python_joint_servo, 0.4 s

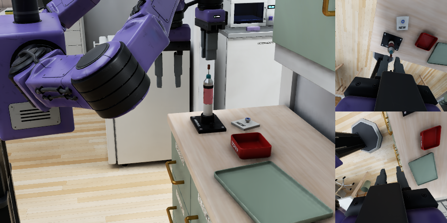R joints 120 72 93 130 -11 -136 40, 340 -243 202, 0 0 -100, 96 -27 0, 30. L joints 131 -6 61 61 -6 -105 87, 508 -71 211, 0 0 -100, 0 -100 0, 20. Torso joints 774. Base. Camera 90 -1077 467, 26 89 -36, 96 -29 -2
right.servo_j([2.088, 1.253, 1.622, 2.270, -0.189, -2.377, 0.693])
right.gripper.move(0.030)
left.servo_j([2.282, -0.106, 1.063, 1.057, -0.103, -1.835, 1.523])
left.gripper.move(0.020)
torso.move(0.774)
base.move(0.000, 0.000, 0.000)

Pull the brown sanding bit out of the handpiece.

left.servo_j([2.259, -0.096, 1.038, 1.120, -0.160, -1.739, 1.497])
